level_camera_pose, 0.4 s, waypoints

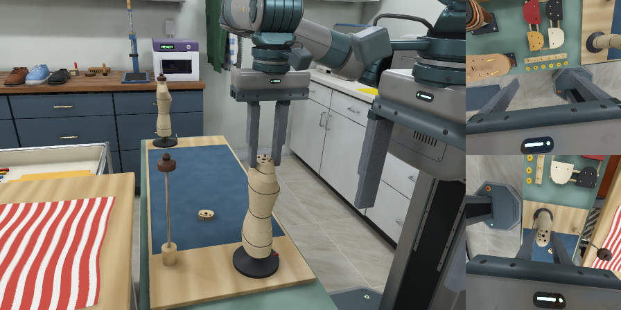R 67 247 550, 0 100 0, -97 0 -25, 36. L 198 212 289, 0 100 0, -27 0 96, 128. Base. Camera 509, 1 40 92, 100 -3 0
R517562388500600500403500475036 L549553322500600500473500596128 B500500500

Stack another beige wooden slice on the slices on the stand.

R517562388500600500403500474050 B500499500
